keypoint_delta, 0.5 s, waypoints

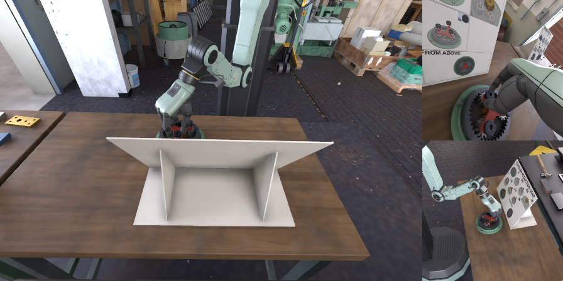R -99 431 511, 0 100 0, -78 0 -62, 13, tips 19 33 148, 21 76 150, 8 54 76, -14 52 68. Base. Camera 511, 2 68 74, 100 -4 0

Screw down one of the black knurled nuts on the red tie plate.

R501480500505500505491500495t500495500i499508500m500499509r500497509 B500500499
